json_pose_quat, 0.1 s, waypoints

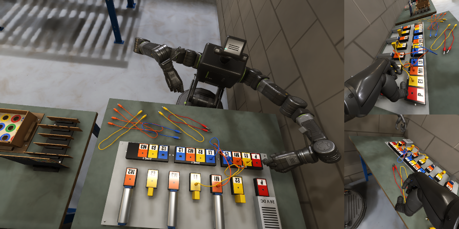R 421 -201 985, -19 18 -96, 70 71 -1, 12, tips 17 28 106, 17 66 108, 6 44 74, -10 40 66, -21 39 59. L 660 325 983, -19 -19 -96, -71 71 0, 12, tips 17 -27 107, 18 -66 108, 7 -44 74, -10 -40 66, -21 -39 59. Base. Camera 1003 -106 1742, -47 -9 -88, -32 94 8
{"right": {"position": [0.421, -0.201, 0.985], "rotation": [0.123, -0.378, -0.916, -0.048], "gripper": 0.012, "thumb": [0.017, 0.028, 0.106], "index": [0.017, 0.066, 0.108], "middle": [0.006, 0.044, 0.074], "ring": [-0.010, 0.040, 0.066], "little": [-0.021, 0.039, 0.059]}, "left": {"position": [0.660, 0.325, 0.983], "rotation": [0.124, 0.378, -0.916, 0.052], "gripper": 0.012, "thumb": [0.017, -0.027, 0.107], "index": [0.018, -0.066, 0.108], "middle": [0.007, -0.044, 0.074], "ring": [-0.010, -0.040, 0.066], "little": [-0.021, -0.039, 0.059]}, "base": [0.000, 0.000, 0.000]}

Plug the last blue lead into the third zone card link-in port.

{"right": {"position": [0.421, -0.204, 0.985], "rotation": [0.123, -0.374, -0.918, -0.049], "gripper": 0.013, "thumb": [0.017, 0.027, 0.106], "index": [0.017, 0.066, 0.107], "middle": [0.005, 0.043, 0.075], "ring": [-0.010, 0.041, 0.065], "little": [-0.021, 0.040, 0.059]}, "left": {"position": [0.659, 0.321, 0.984], "rotation": [0.122, 0.378, -0.916, 0.049], "gripper": 0.013, "thumb": [0.018, -0.027, 0.107]}, "base": [0.000, -0.001, 0.000]}
